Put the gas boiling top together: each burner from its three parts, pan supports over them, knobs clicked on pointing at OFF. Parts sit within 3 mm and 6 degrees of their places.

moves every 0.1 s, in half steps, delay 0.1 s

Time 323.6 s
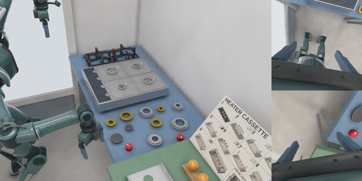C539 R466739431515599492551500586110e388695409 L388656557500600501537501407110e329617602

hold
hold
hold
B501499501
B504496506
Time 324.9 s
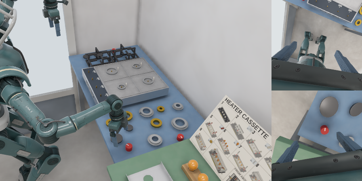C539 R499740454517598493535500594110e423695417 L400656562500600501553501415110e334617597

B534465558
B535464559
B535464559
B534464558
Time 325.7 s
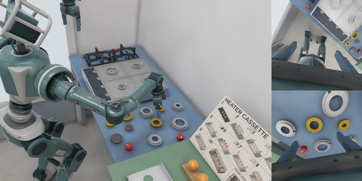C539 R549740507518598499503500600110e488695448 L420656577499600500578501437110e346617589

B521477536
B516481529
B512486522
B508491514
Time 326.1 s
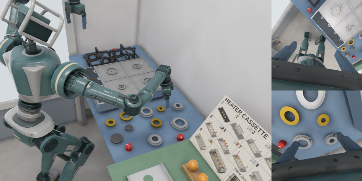C539 R560740526518598501493500600110e507695462 L425656583499600500584501445110e350617587

B503496507
hold
hold
hold
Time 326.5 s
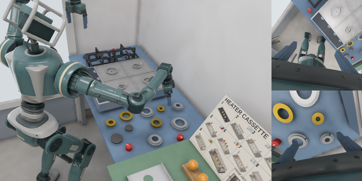C539 R561740530518598502491500600110e512695466 L425656584499600500585501447110e351617587

L502500501
hold
hold
hold
R512508505
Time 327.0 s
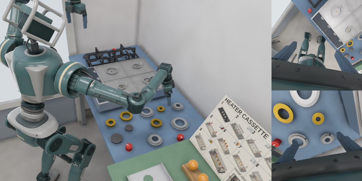C539 R561740530518598502491500600110e512695466 L425656584499600500585501447110e351617587

R525516511500502500460
R546528523500504497500
R564538530500506497500
R574544534500506497500
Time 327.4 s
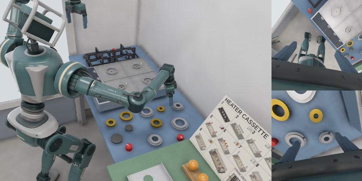C539 R567743532519598501492500600097e512698471 L425656584499600500585501447110e351617587

R572544532501506496500
R555534525501504496500
R535522517500502497500
R518510507
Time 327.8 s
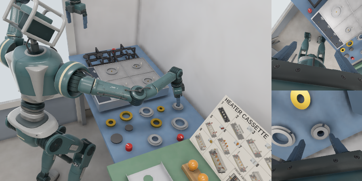C539 R581751539520598501497500600070e513702488 L425656584499600500585501447110e351617587

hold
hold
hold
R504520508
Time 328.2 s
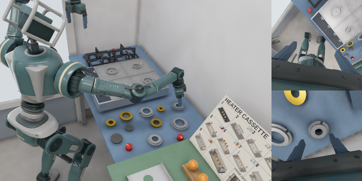C539 R583753539520598501497500600070e513702492 L425656584499600500585501447110e351617587

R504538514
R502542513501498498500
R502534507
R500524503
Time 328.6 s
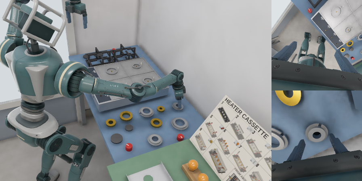C539 R583759542521598501496500600070e512703495 L425656584499600500585501447110e351617587

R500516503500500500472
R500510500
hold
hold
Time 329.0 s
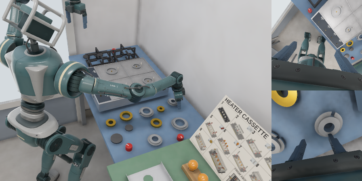C539 R584762543521598502496499600059e512704496 L425656584499600500585501447110e351617587

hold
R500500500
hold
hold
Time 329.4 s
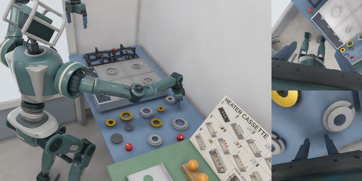C539 R584763542521598501496500600042e512705496 L425656584499600500585501447110e351617587

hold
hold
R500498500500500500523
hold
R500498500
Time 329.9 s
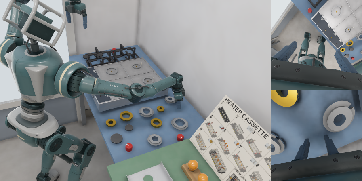C539 R584763542521598501496500600046e512705496 L425656584499600500585501447110e351617587

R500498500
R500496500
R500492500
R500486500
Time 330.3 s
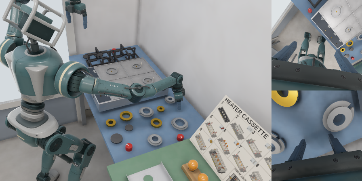C539 R584762542521598501496500600065e512705496 L425656584499600500585501447110e351617587

R500478500500500500505
R500464500
R500454500
R498458499
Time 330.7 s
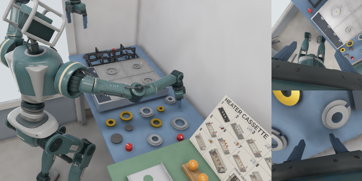C539 R584758542521598501496500600070e512703495 L425656584499600500585501447110e351617587

R498472499
R500486500
hold
hold
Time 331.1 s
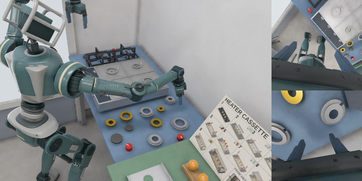C539 R583751542521598501496499600070e513701494 L425656584499600500585501447110e351617587

hold
R499500486499506502500
R497502469499514504530
R496502439501524508500
R493502415501534514500
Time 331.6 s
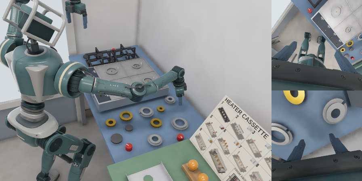C539 R583751539520598500501500600074e513700492 L425656584499600500585501447110e351617587

R492500401503540515500
R491500399503542515500
R493500400504542517500
R494502408506540515500
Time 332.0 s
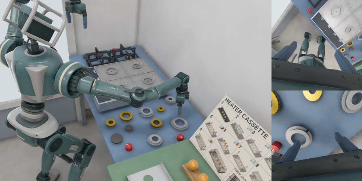C539 R582751519509600497527500596100e513699480 L425656584499600500585501447110e351617587

R494502432505530510500
R495500456503518505500
R498498480500508503500
R500500494
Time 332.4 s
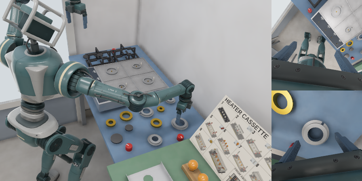C539 R580752505501600500548499588100e512698471 L425656584499600500585501447110e351617587

hold
hold
R501524498
R503546500
